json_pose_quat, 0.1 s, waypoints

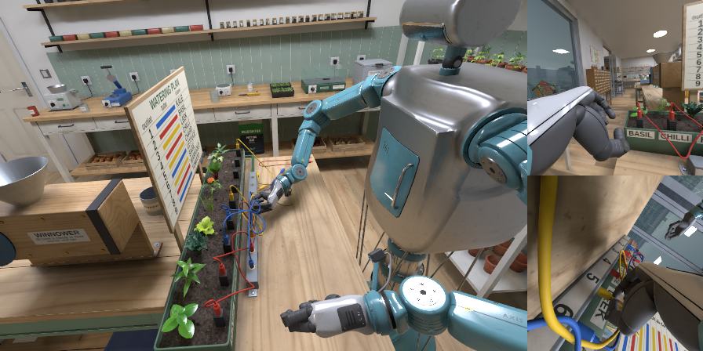R 548 -115 70, 98 2 -20, -2 100 0, 0, tips 18 37 106, 19 54 107, 7 44 66. L 443 334 171, 63 -43 -65, -76 -50 -41, 12, tips 17 -28 106, 17 -66 108, 6 -44 74. Base. Camera 474 597 652, 1 -84 -54, -100 3 -7
{"right": {"position": [0.548, -0.115, 0.070], "rotation": [0.631, -0.006, 0.776, 0.006], "gripper": 0.000, "thumb": [0.018, 0.037, 0.106], "index": [0.019, 0.054, 0.107], "middle": [0.007, 0.044, 0.066]}, "left": {"position": [0.443, 0.334, 0.171], "rotation": [0.007, 0.758, -0.499, 0.420], "gripper": 0.012, "thumb": [0.017, -0.028, 0.106], "index": [0.017, -0.066, 0.108], "middle": [0.006, -0.044, 0.074]}, "base": [0.000, 0.000, 0.000]}

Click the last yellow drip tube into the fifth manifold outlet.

{"right": {"position": [0.547, -0.115, 0.070], "rotation": [0.629, -0.005, 0.778, 0.006], "gripper": 0.006, "thumb": [0.018, 0.032, 0.107], "index": [0.018, 0.061, 0.108], "middle": [0.007, 0.044, 0.071]}, "left": {"position": [0.443, 0.334, 0.170], "thumb": [0.017, -0.027, 0.106], "middle": [0.006, -0.044, 0.073]}}
